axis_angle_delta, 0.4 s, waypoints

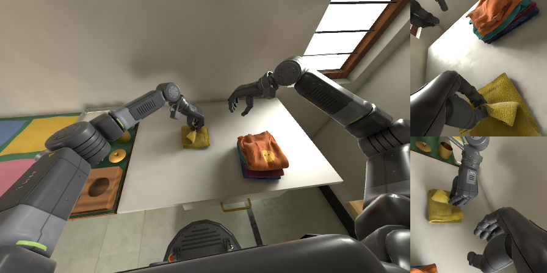R 511 -213 1012, 4 4 -100, 65 76 5, 32, tips 15 24 124, 21 70 126, 4 70 125, -12 71 121, -27 73 110. L 545 -33 894, 0 6 -100, -3 100 6, 1, tips 15 -36 125, 22 -53 126, 8 -51 125, -13 -47 122, -28 -49 110. Base. Head -8 48. Camera 90 -13 1382, 63 -9 -77, -14 -99 0

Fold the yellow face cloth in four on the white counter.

right position: 0.0 0.0 0.0; thumb: 0.0 0.0 0.1; index: 0.0 0.0 0.0; middle: 0.0 0.0 0.0; ring: 0.0 0.0 0.0; little: 0.0 0.0 0.0
left position: -0.1 -2.0 -3.1; rotation: 1.00 0.05 0.01 3.9; gripper: 0.0; thumb: 0.6 -4.6 -2.6; index: -0.3 2.7 -1.4; middle: -0.3 1.2 -0.7; ring: 0.0 0.0 0.0; little: 0.0 0.0 0.0
base: 0.0 0.0 0.0
